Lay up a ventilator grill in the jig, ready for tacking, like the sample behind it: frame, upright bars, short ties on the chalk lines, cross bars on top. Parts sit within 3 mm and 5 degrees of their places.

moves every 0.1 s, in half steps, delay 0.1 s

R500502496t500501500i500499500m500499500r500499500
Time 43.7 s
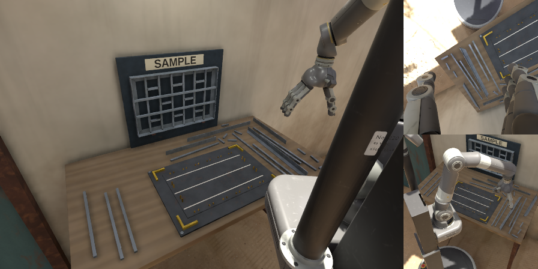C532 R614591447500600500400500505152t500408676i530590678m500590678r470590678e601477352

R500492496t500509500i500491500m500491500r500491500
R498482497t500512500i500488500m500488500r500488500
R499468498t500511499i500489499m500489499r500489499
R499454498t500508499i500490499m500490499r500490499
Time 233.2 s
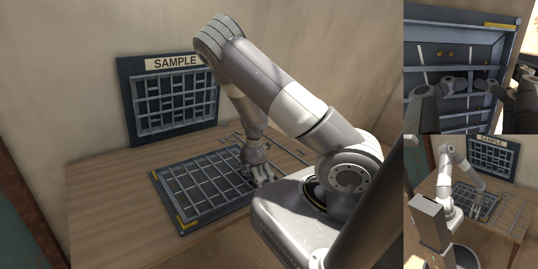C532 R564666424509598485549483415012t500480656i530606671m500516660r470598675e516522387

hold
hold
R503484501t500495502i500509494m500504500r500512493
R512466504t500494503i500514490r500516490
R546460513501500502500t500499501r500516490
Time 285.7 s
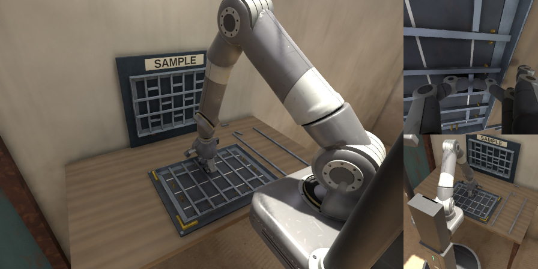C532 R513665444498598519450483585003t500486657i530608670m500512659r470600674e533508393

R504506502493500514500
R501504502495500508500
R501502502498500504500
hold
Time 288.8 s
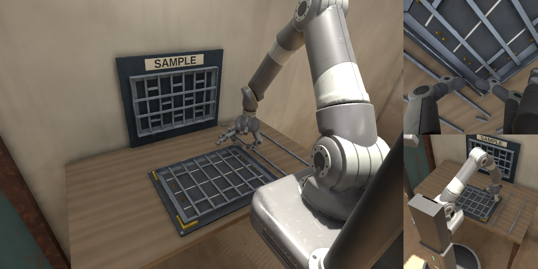C532 R566653470502600499402502522018t500478658i530625657m500519660r470624657e584506412

R602500551500454488500
R602500551500454488500
R602500551501454487500
R601500549503454486500
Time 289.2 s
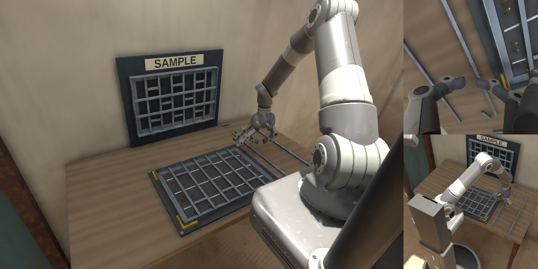C532 R590653481511599501402511486018t500478658i530625657m500519660r470624657e594510416

R601502549504454488500
R590506544503458491500
R578510536505466492500
R552514526506476494500
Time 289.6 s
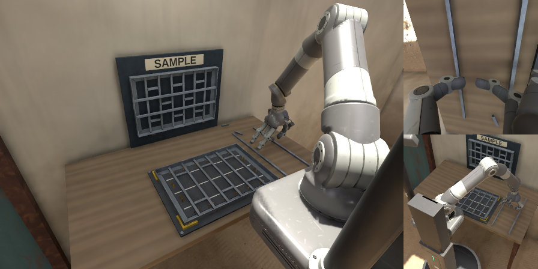C532 R610654491516598508412518456018t500478658i530625657m500519660r470624657e603515418

R529518515504486495500
R513512506
hold
hold
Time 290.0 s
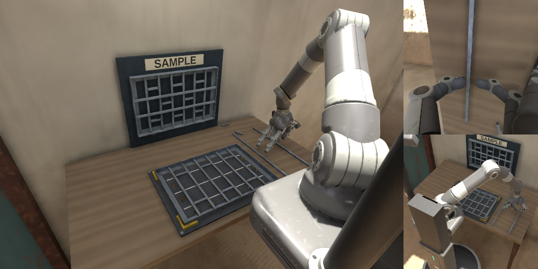C532 R614657493518598510415521451018t500478658i530625657m500519660r470624657e604517419

hold
hold
hold
R497512499
R497524502500498500500
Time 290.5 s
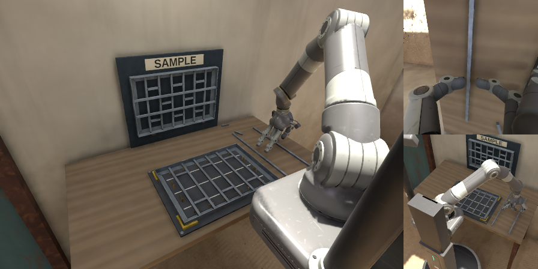C532 R614657493518598510415521451018t500478658i530625657m500519660r470624657e604517419

R497526502
R498518501
R496510498
R495506496
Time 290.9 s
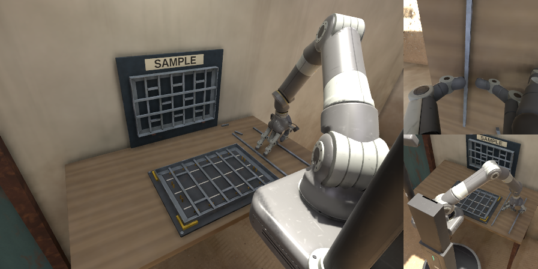C532 R613662494518598510416521450018t500478658i530625657m500519660r470624657e604520421

R493504497
R492502495r500498502
R485500491
R480500487r500498502
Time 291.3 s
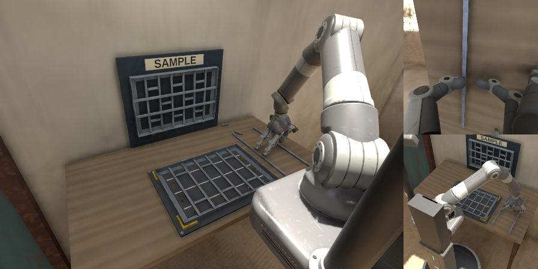C532 R612662493517598510416520450018t500478658i530624657m500519660r470624657e603519421

R482500490r500499501
R490500495
R499496498r500501500
R503488501
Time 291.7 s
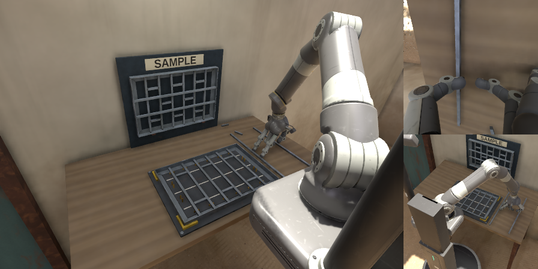C532 R609662491517598510416520450018t500478658i530624657m500519660r470623658e601518421

R503476501r500501499
R500470500
R500480500r500502498
R500494500r500504496
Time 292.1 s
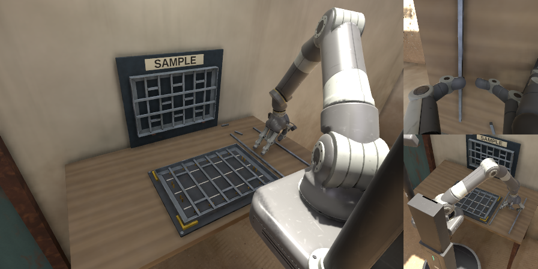C532 R609657491518598511416521450018t500478658i530625657m500519660r470622660e601515418

Rr500504496
hold
R500498500
R500488500r500503497
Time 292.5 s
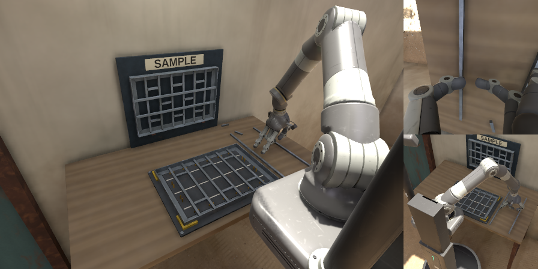C532 R609657491518598510416521450018t500478658i530625657m500519660r470622660e601515418

R500474500
R500460500r500503497
R500454500
R500462500
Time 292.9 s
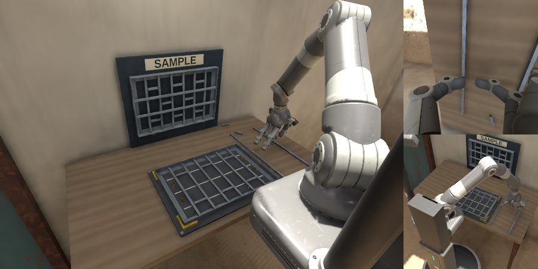C532 R609649491518598511416521450018t500478658i530625657m500519660r470621660e601510415

R499476498
R500490500r500503497
R500498500
hold
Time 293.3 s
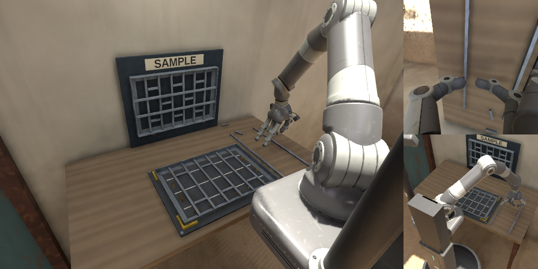C532 R609645491518598511416521450018t500478658i530625657m500519660r470620661e602509413

Rr500503497
B499500499
Rr500503497 B495500489
Rr500503497 B488500472
R506498498r500503497 B480501454
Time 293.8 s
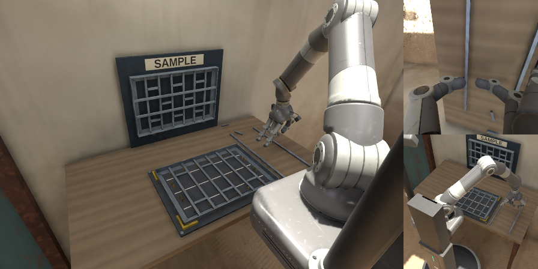C532 R615646488519598510414521453018t500478658i530625657m500519660r470618663e605509411

Rr500503497 B474501442
Rr500503497 B472502438
R499500498 B474502441
Rr500505496 B479501453
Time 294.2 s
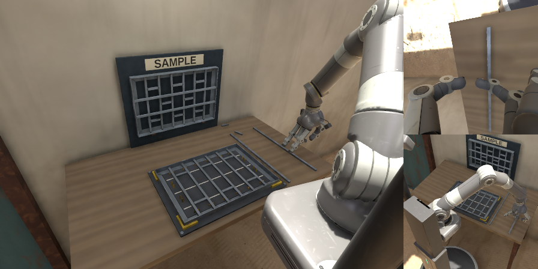C532 R649645471520598506407521469018t500478658i530625657m500519660r470615665e625509397

R497500502r500506495 B486501470
B495500484
R480486484r500505496 B509500496
Rr500505496 B525501500
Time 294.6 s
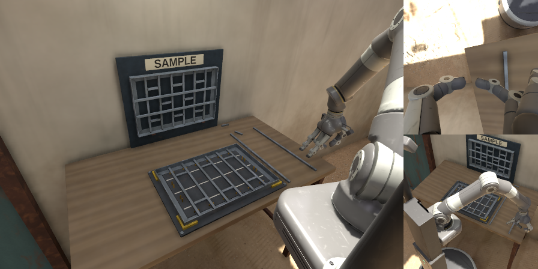C532 R661645465519598506405520475018t500478658i530625657m500519660r470619662e628506392

Rr500505496 B538501500
Rr500504497 B545501499
B542500495
B529500494
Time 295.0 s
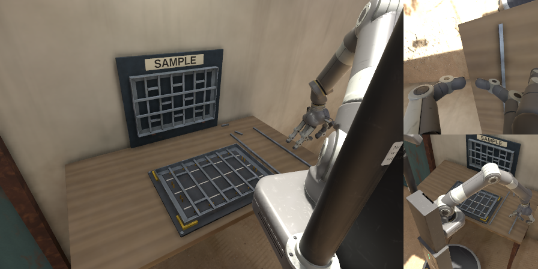C532 R653645483521598505406522475018t500478658i530625657m500519660r470624658e626508410

B512500499
hold
hold
hold
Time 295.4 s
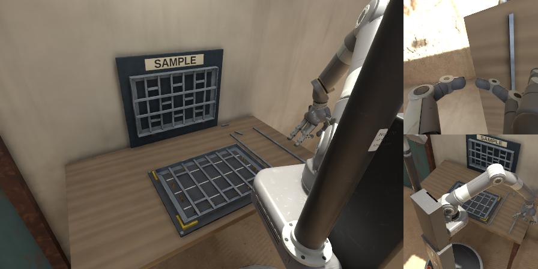C532 R654645485520598505405521476018t500478658i530625657m500519660r470624658e626509413

hold
hold
hold
hold
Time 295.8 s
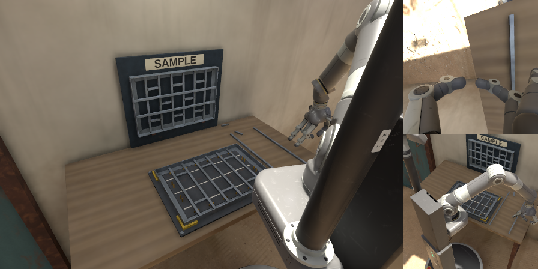C532 R655645486520598505405521475018t500478658i530625657m500519660r470624658e626509413

hold
hold
R483500506499496503500
R461500518498492504500
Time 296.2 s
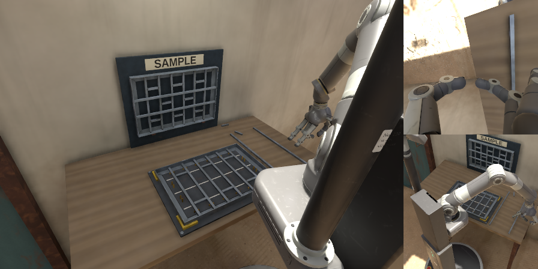C532 R653645486519598505405520474018t500478658i530625657m500519660r470624658e626509413

R431500530499486506500
R406498542498480508500
R396498546497478509500
R394500547495478510500
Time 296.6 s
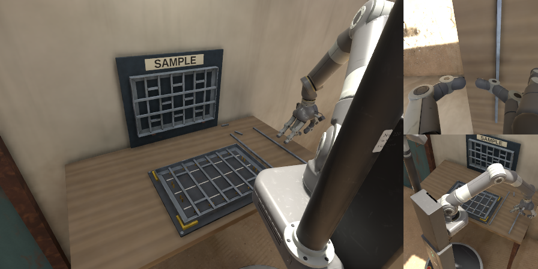C532 R635645495513599505409514461018t500478658i530625657m500519660r470624658e622511417

R394502547495478510500
R394500547495478510500
R396500546495478510500
R396500546495478510500
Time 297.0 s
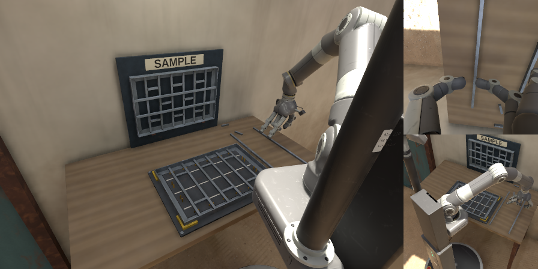C532 R611645505504600502416505446018t500478658i530625657m500519660r470624658e617518424

R394500547494478509500
R394500547495478508500
R394500547495478508500
R396502546494478509500
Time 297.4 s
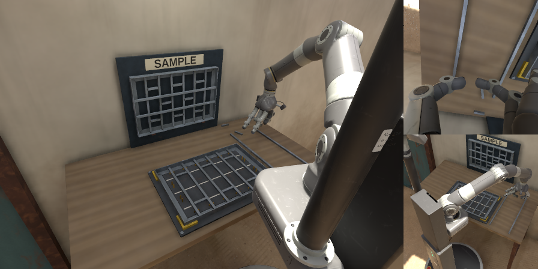C532 R587645515498600498427497432018t500478658i530625657m500519660r470624658e608528433

R396514546494480509500
R404532543493482507500
R428552532496486505500
R456562521498490504500
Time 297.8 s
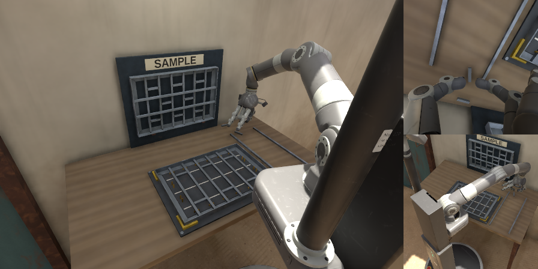C532 R566652524494599491437489423018t500478658i530625657m500519660r470624658e595547442

R480552510
R493536504
R498516501
hold
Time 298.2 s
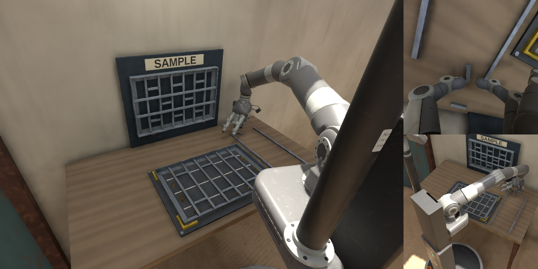C532 R563660525493599491439488422018t500478658i530625657m500519660r470624658e592555443

R503500501
hold
R500502500
R500516500
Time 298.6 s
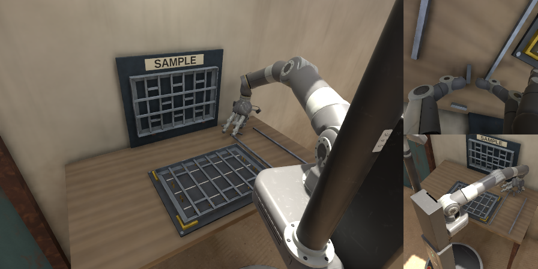C532 R564661526493599491439488422018t500478658i530625657m500519660r470624658e592555443

R501532502
R501534502
R501526502
R500518500
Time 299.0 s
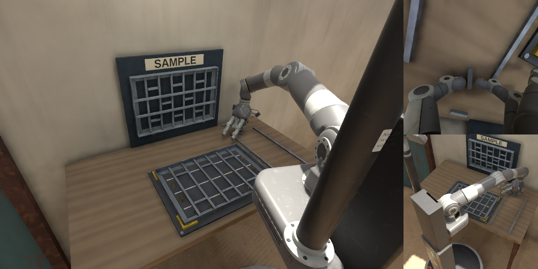C532 R564667526493599491439488422018t500478658i530625657m500519660r470624658e592560444

R500514500
R500508500
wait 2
Rt500504501m500495500
hold
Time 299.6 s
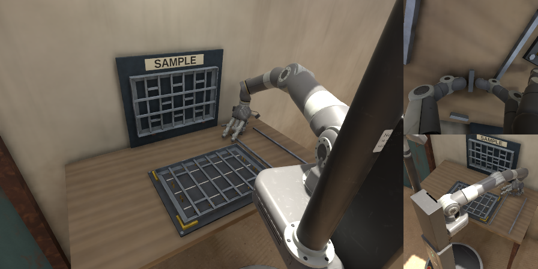C532 R564669526493599491439489422017t500479657i530625657m500519660r470624658e592561444

Rm500495500
Rt500503501m500495500
Rt500503501m500495500
Rm500498500
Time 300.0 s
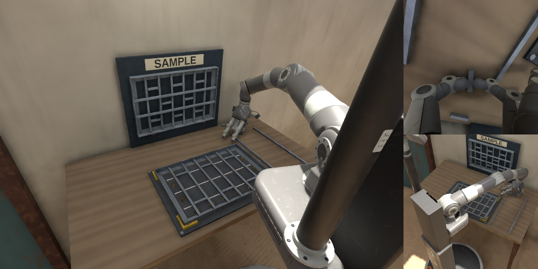C532 R564669526493599492439489422007t500483658i530625657m500513661r470624658e592561444

Rt500503498i500497502m500492495r500499500
Rt500508494i500494505m500483488r500496503
Rt500513491i500493506m500476483r500492506
Ri500492506m500478485r500493506
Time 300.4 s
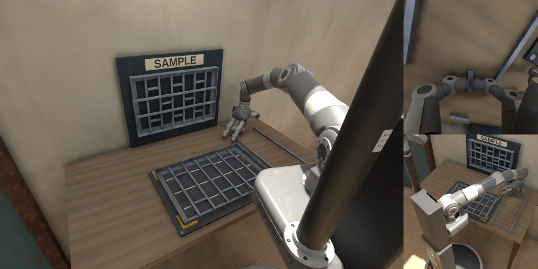C532 R564669526493599491439489422004t500484656i530620661m500511659r470616665e592561444

Rt500514492i500492506m500478486r500495504
Ri500492506r500497502
Ri500492505r500497502
Ri500492505
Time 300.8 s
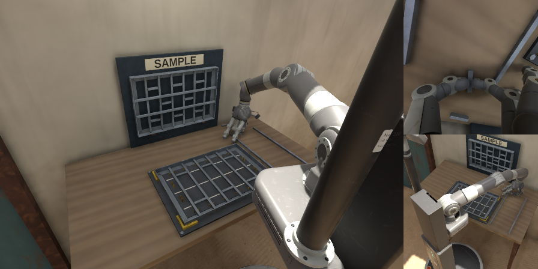C532 R564669526493599491439489422003t500485657i530611668m500511659r470609669e592561444

Ri500492505r500497502
R499494498i500492505
R498476497500502500500i500492505
R496456486501510502500
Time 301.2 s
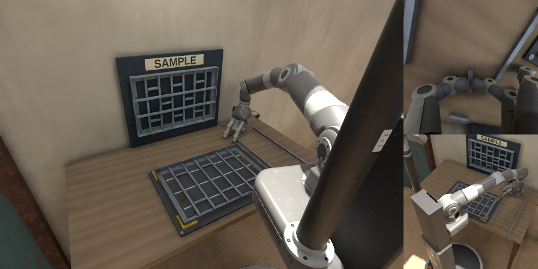C532 R564667526493599491439489422003t500485657i530601674m500511659r470607671e592559444

R492444462499524503500
R486444442500534504500
R482464428500542504500
R479484416502550506500
